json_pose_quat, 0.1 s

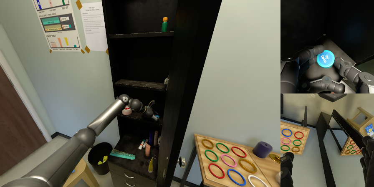R 279 -242 626, 21 31 -93, -44 87 20, 126, tips 0 -75 145, 23 74 147, 0 74 147, -23 74 147. L 745 83 333, 50 -56 -67, -74 -67 0, 28, tips 0 21 144, 23 -15 146, 0 -26 149, -23 21 106. Base. Head 17 25. Camera 142 27 816, 86 27 -43, 30 -95 0
{"right": {"position": [0.279, -0.242, 0.626], "rotation": [0.140, -0.212, 0.958, 0.133], "gripper": 0.126, "thumb": [0.000, -0.075, 0.145], "index": [0.023, 0.074, 0.147], "middle": [0.000, 0.074, 0.147], "ring": [-0.023, 0.074, 0.147]}, "left": {"position": [0.745, 0.083, 0.333], "rotation": [0.168, 0.834, -0.371, 0.372], "gripper": 0.028, "thumb": [0.000, 0.021, 0.144], "index": [0.023, -0.015, 0.146], "middle": [0.000, -0.026, 0.149], "ring": [-0.023, 0.021, 0.106]}, "base": [0.000, 0.000, 0.000], "head": [0.302, 0.437]}

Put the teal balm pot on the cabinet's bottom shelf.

{"right": {"position": [0.279, -0.242, 0.625]}, "left": {"position": [0.745, 0.083, 0.329], "gripper": 0.014, "thumb": [0.000, 0.013, 0.141], "index": [0.023, -0.014, 0.146], "middle": [0.000, -0.016, 0.147], "ring": [-0.023, 0.021, 0.107]}}
